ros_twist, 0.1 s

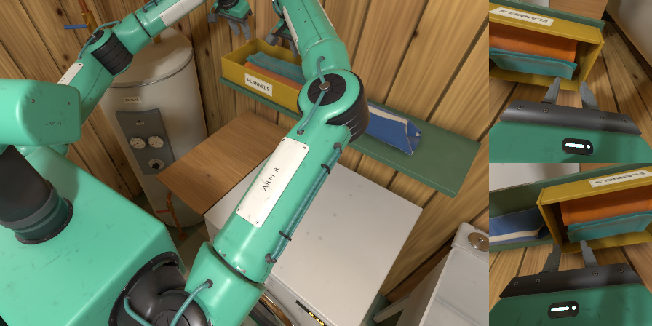R 806 -68 479, 40 -5 -91, 12 99 -1, 40. L 835 172 481, 40 -6 -91, 13 99 -1, 40. Base. Camera 52 -377 899, 54 39 -75, 56 -83 -3

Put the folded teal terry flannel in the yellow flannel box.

right_twist: {linear: {x: -0.024, y: -0.002, z: 0.000}, angular: {x: 0.00, y: 0.00, z: 0.00}}
right_gripper: {position: 0.044}
left_twist: {linear: {x: -0.015, y: -0.003, z: 0.006}, angular: {x: 0.00, y: 0.00, z: 0.00}}
left_gripper: {position: 0.045}
cmd_vel: {linear: {x: 0.000, y: 0.000}, angular: {z: 0.00}}
